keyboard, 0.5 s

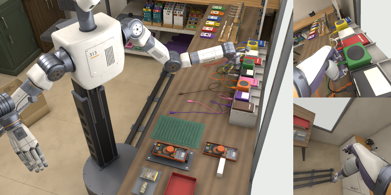R -457 865 685, 0 100 0, 67 0 -74, 96, tips 15 -12 123, 21 106 124, 4 106 125, -13 107 122, -28 104 102. L 494 1141 1529, 29 95 -10, -27 -2 -96, 2, tips 17 -34 106, 19 -58 108, 7 -45 63, -10 -43 56, -22 -42 51. Base. Camera 1237, -4 66 75, 100 6 0

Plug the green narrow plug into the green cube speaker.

L> d6 s4 k3 q1 j1 x2
